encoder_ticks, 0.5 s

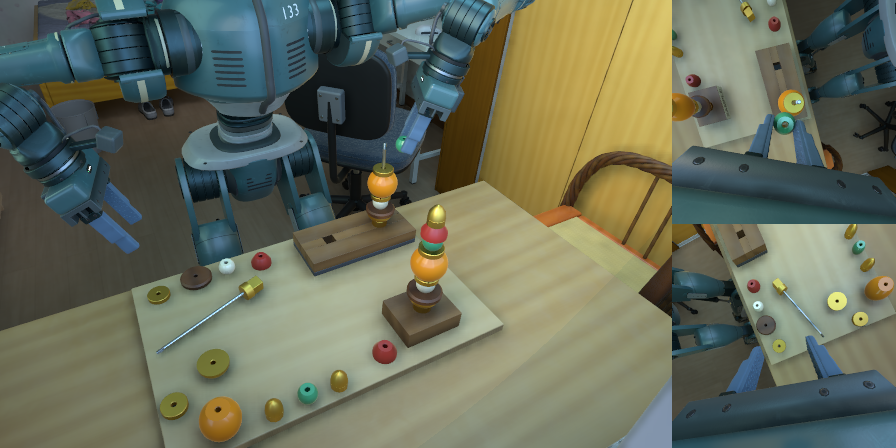R joints 110 90 -105 125 -70 76 -45, 343 -293 972, 8 41 -91, 98 -19 0, 59. L joints 115 57 -104 117 -59 79 -60, 365 169 1019, -14 -31 -94, -89 45 -1, 28. Torso joints 361. Base. Camera 958 -255 1404, -71 34 -62, 44 90 0
3301,3067,851,3475,1255,2911,1538,59,3354,2695,860,3378,1382,2949,1361,28,361,0,0,2048

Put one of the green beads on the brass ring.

3301,3067,851,3475,1255,2911,1538,60,3365,2699,877,3395,1407,2974,1350,18,361,0,0,2048
